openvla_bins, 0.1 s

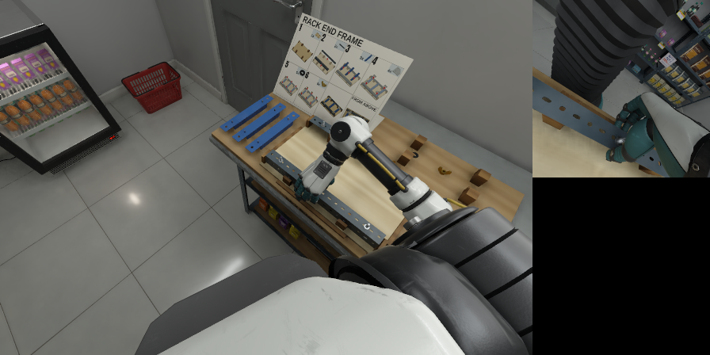R 143 60 722, -1 54 84, -73 57 -38, 30, tips 13 1 125, 21 45 118, 4 47 115, -13 74 122, -27 76 109. Base. Head -26 57. Camera 709, 0 -54 -84

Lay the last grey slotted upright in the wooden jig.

128 128 129 128 128 128 39 128 128 128 128 128 128 128 128 128 128 128 128 128 128 128 128 128 128 128 128
